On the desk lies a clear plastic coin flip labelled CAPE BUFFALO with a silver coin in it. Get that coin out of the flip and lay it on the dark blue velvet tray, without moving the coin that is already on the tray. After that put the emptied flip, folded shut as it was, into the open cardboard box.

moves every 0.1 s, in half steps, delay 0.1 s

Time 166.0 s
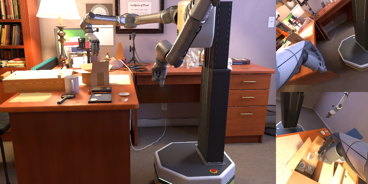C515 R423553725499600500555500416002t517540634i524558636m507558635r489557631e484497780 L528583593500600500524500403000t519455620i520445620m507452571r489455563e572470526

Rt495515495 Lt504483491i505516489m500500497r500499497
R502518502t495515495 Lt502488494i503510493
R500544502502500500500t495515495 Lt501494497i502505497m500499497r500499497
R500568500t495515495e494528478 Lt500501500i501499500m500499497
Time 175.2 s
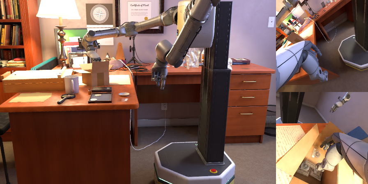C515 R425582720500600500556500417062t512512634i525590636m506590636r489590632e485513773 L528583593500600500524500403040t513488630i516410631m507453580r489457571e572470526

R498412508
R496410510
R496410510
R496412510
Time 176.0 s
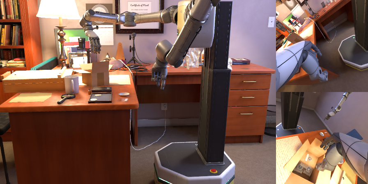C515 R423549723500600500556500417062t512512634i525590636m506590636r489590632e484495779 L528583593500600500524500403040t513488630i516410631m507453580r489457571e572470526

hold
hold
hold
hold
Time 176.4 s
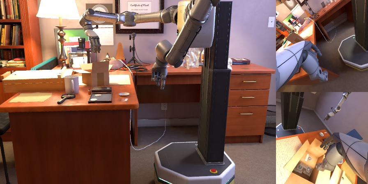C515 R423547723500600500556500417062t512512634i525590636m506590636r489590632e484494779 L528583593500600500524500403040t513488630i516410631m507453580r489457571e572470526

hold
hold
hold
hold
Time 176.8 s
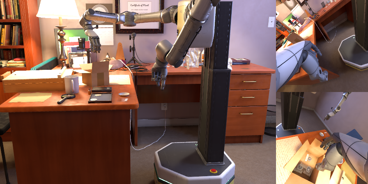C515 R423547723500600500556500417062t512512634i525590636m506590636r489590632e484494779 L528583593500600500524500403040t513488630i516410631m507453580r489457571e572470526

hold
hold
hold
hold
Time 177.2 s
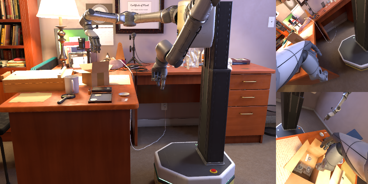C515 R423547723500600500556500417062t512512634i525590636m506590636r489590632e484494779 L528583593500600500524500403040t513488630i516410631m507453580r489457571e572470526

done
